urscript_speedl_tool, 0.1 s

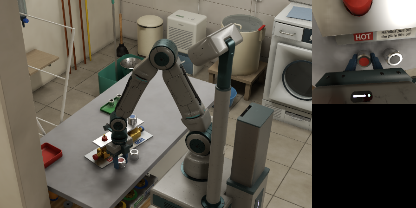R -148 1370 1617, 1 100 0, 69 0 72, 41. Base. Camera 1387, 0 55 84, 100 0 0

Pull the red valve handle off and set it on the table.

speedl(in_tool([0.000, 0.000, 0.000, 0.00, 0.00, 0.00]), a=5)
rq_move(116)
set_base([0.000, 0.000, 0.00])
